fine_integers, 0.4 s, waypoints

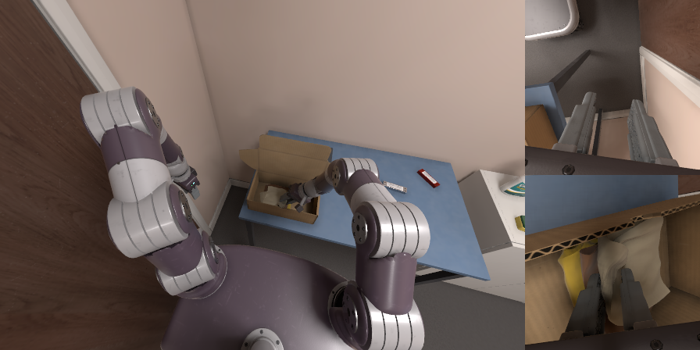R 452 22 850, 0 57 -82, 2 82 57, 21. L 316 376 1001, 1 0 -100, 34 94 0, 37. Base. Camera 12 19 1676, 55 14 -82, 24 -97 0
45192,2219,84970,-215,-29934,-9316,2132,31595,37597,100149,5451,30882,45,3672,0,0,0

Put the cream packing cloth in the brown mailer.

45241,509,87485,-94,-30317,-7937,2365,31587,37601,100152,5451,30882,35,3672,-4,-15,-1
